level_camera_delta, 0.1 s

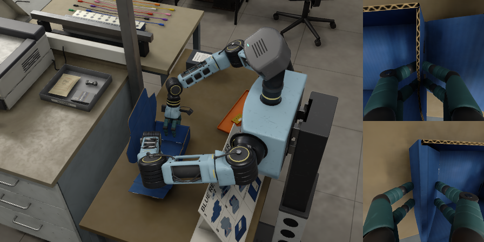R -97 1448 1318, -8 95 -29, -26 -31 -92, 36, tips 18 -24 130, 19 27 130, -19 28 131, -19 -24 130. L -164 1462 1101, -2 100 7, -32 6 -95, 0, tips 18 3 129, 19 -11 129, -19 -9 130, -19 5 127. Base. Camera 1491, -3 72 69, 100 4 0

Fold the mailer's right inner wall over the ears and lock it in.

R501502502516500495493t500502500i500495499m500495499r500504499 L500505499500500500500t501489494i500513494m500511495r500492497 B500500500
